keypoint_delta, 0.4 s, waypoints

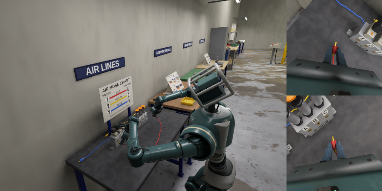R 68 733 1340, -23 89 39, 84 -2 54, 15. L -196 729 948, -47 88 7, 14 -1 99, 15. Base. Camera 1726, -2 36 93, 100 5 0

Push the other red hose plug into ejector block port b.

R493537518491500481459501475 L511539534511499515504499546 B500500500
